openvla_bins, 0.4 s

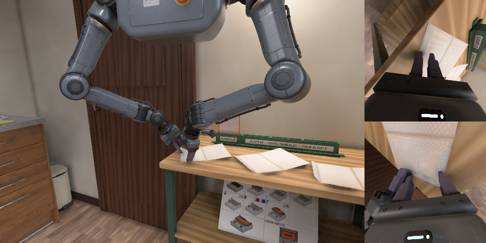R 24 140 935, -13 71 69, 25 70 -67, 64. L 1 137 1019, 58 75 30, 77 -63 7, 17. Base. Camera 1164, -3 -98 -21

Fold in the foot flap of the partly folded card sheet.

141 114 125 128 128 128 179 128 128 128 128 128 128 50 128 128 128
